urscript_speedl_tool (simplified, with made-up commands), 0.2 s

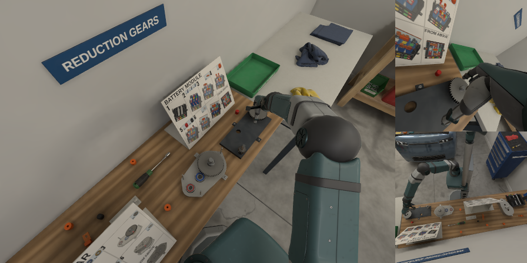R 292 716 564, 0 100 -1, 15 1 99, 71, tips 16 -12 123, 15 104 124, 7 44 75. Base. Head 53 58. Camera 842, 0 85 53, 100 0 0

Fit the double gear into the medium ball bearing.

speedl(in_tool([-0.108, 0.149, -0.007, -0.01, 0.01, 0.16]), a=5)
rq_move(67)
set_thumb([0.000, 0.000, 0.000])
set_index([0.000, 0.000, 0.000])
set_middle([0.000, 0.000, 0.000])
set_base([0.000, 0.000, 0.00])
set_head([0.00, 0.00])
